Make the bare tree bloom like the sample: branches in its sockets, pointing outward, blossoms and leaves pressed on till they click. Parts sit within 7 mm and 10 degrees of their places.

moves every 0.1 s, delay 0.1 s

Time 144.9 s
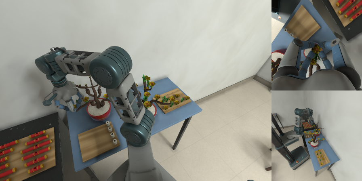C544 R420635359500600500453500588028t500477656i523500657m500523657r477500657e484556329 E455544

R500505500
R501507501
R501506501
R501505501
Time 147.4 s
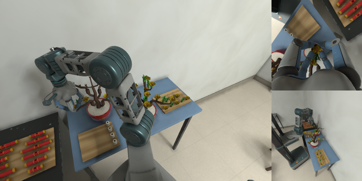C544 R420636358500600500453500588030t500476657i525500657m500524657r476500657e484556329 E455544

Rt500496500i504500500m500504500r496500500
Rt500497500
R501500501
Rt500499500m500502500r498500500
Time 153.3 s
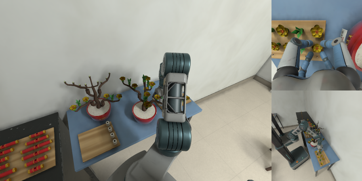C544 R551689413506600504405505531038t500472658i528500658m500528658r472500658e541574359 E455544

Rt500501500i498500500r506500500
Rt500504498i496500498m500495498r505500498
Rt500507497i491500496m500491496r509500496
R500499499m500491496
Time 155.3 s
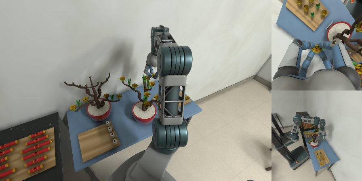C544 R529629419501600510409505459025t500478657i522500656m500523656r478500656e532559341 E455544

R451479506507480500500
R449482506506480501500
R447485506506480501500
R445488505506480500500e485502502
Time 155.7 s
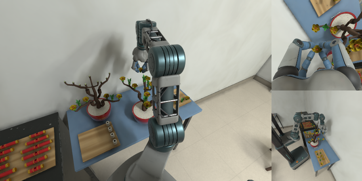C544 R507620422497598519425510435025t500478657i522500656m500523656r478500656e525557339 E455544

R444491505506481500500
R445494505505482500500
R444496505505482501500
R445499504504483500500
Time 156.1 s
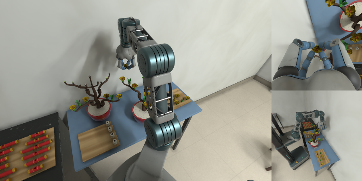C544 R484616425491596525446516418025t500478657i522500656m500523656r478500656e517558341 E455544

R452500505497487497500
R458503506489490494500
R464509507486492493500
R472512506488495494500e464538542
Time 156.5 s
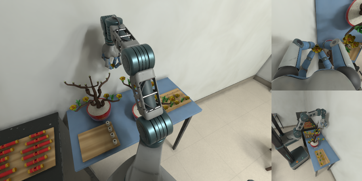C544 R464617427492599515463511408025t500478657i522500656m500523656r478500656e504563351 E455544

R485509503493498496500e480531528
Re494513511
R502500500499500500500
hold
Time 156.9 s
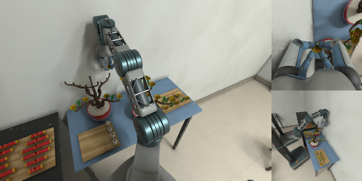C544 R458620428497600506466505406026t500478657i523500656m500523657r477500657e494574362 E455544

hold
hold
hold
hold
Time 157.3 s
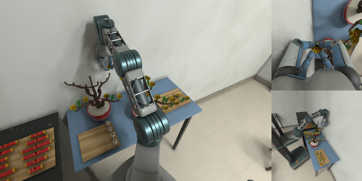C544 R458620428497600506466504406028t500477657i524500657m500524657r476500657e493574363 E455544

R499505500
R500510500
R500512500
R500511501
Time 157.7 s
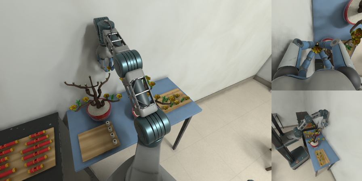C544 R458623428497600506466504406028t500477657i524500657m500524657r476500657e494574362 E455544

R500511500
R500509500
R500505500
hold
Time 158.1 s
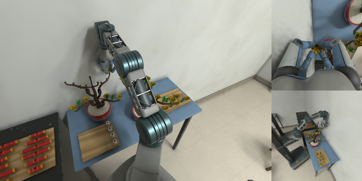C544 R458627428497600506466505406029t500477657i524500657m500524657r476500657e495575362 E455544

hold
R500504500
R500506500
R500508500500500500500
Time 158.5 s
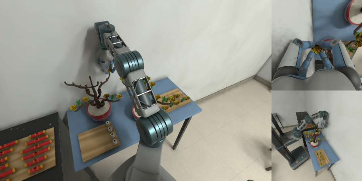C544 R458627428497600506466505406029t500477657i524500657m500524657r476500657e495575362 E455544

R499508499
R499508499
R499507499
R499501499
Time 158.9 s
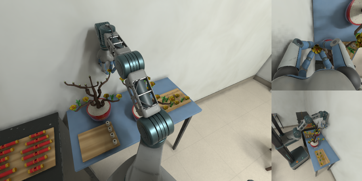C544 R458628428496600507466505406028t500476657i524500657m500524657r476500657e496575362 E455544

R499496499
R499496500
hold
hold
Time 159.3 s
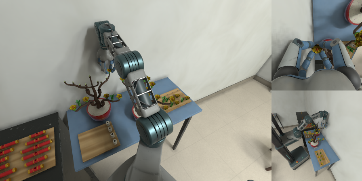C544 R458626428497600506466505406029t500476657i524500657m500524657r476500657e495575362 E455544

hold
R500501500
R500503500t500506498i491500497m501491497r509500496
R500503500t500502499i497500499m500497499r503500499
Rt500499500i501500500m500501500r499500500
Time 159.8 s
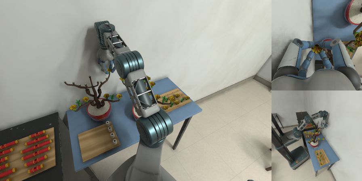C544 R458627428497600506466505406029t500476657i524500657m500524657r476500657e495575362 E455544

Rt500497500i503500500m500503500r497500500
Rt500496500i505500500m500505500r495500500
hold
Rt500497500i502500500
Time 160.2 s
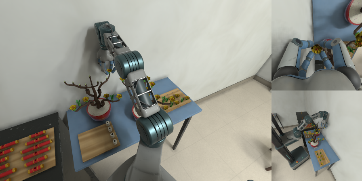C544 R458627428497600506466505406035t500473658i527500657m500527657r473500657e495575362 E455544

hold
R500498500e500502499
R500489500503500502500i501500500e505498495
R503478499507501504500e514487486
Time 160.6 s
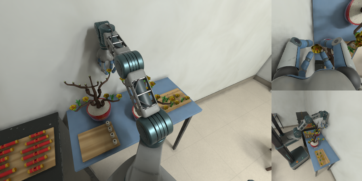C544 R458626428496600507466505406041t500470658i529500657m500530657r470500657e495575362 E455544

R516473496511503506500e528475472
R529476493513506508500e542470463
R540483493511509507500e546475462
R545491494508512506500i499500500e542482467
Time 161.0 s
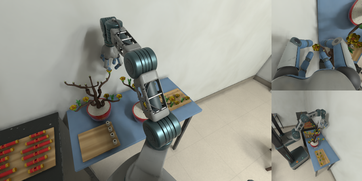C544 R466617427488597523459516410041t500470658i530500657m500530657r470500658e506567352 E455544

R548497496503514504500e535489476
R553500496498516502500e529494485
R555503496495518501500
R554506496494519501500t500502500i499500500m500499500r502500500
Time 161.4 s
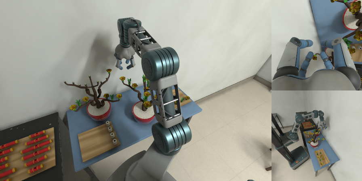C544 R487615425489595528440517421041t500470658i529500657m500530657r470500658e521561341 E455544

R553508496494519500500t500501500r501500500
R553510495493519500500
R551513495493519500500
R550516495493519501500
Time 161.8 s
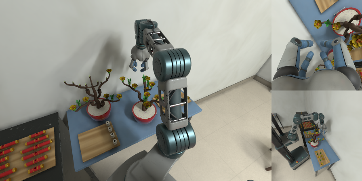C544 R510619422495598522421509440039t500471658i529500657m500529657r471500657e529560338 E455544

R548518495493520501500
R547521495493520500500
R543526496492519500500
R540530497491519500500t500501500i499500500r501500500e515513515
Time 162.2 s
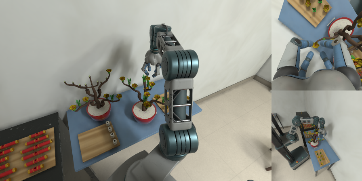C544 R530628420499599512407503464039t500471658i529500657m500529657r471500657e536561340 E455544

R538534498491519500500m500499500
R535538499493519500500
R531542500496519500500
R528546500499518500500t500501500r501500500
